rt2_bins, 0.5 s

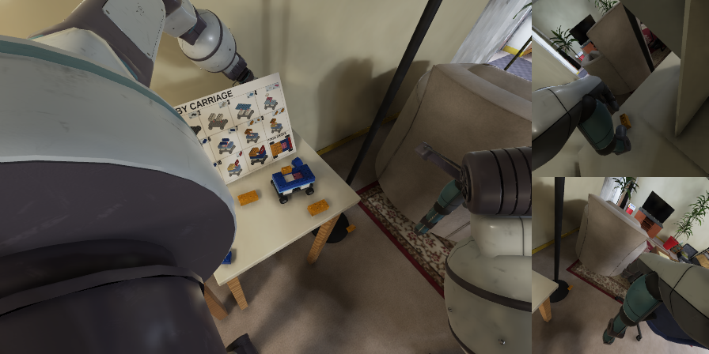R 596 73 1001, 0 0 -100, 100 0 0, 119, tips 21 -14 152, 30 130 154, 6 130 155. L 596 785 784, 6 -2 -100, -93 37 -6, 21, tips 24 -29 133, 25 -87 135, 9 -54 93. Base. Head 58 53. Camera 143 63 1455, 31 51 -80, 85 -52 0

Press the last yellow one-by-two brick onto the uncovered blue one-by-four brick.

0 128 128 128 128 128 128 0 128 128 128 128 128 128 128 128 128 131 127 112 128 128 126 209 128 128 128 128 128 128 128 128 128 128 128 128 128 128
